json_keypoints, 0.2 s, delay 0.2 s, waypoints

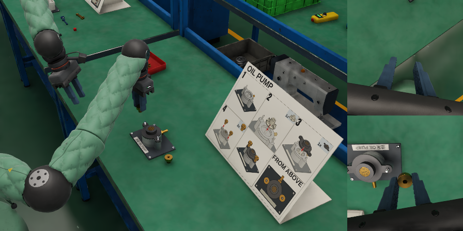R 812 -278 105, 0 0 -100, -37 93 0, 25. L 618 -197 136, 26 -21 -94, -62 -78 0, 32. Camera 536 -1365 966, 27 73 -63, 94 -35 -1
{"right": {"points": [812.0, -277.9, 224.7, 820.0, -298.5, 104.7, 803.5, -256.8, 104.8]}, "left": {"points": [586.0, -171.8, 249.4, 601.5, -217.1, 136.4, 633.8, -176.8, 136.5]}}

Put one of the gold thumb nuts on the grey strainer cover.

{"right": {"points": [816.6, -315.8, 226.7, 820.1, -325.0, 106.7, 813.0, -306.4, 106.7]}, "left": {"points": [586.3, -172.2, 249.1, 601.8, -217.5, 136.1, 634.1, -177.2, 136.2]}}
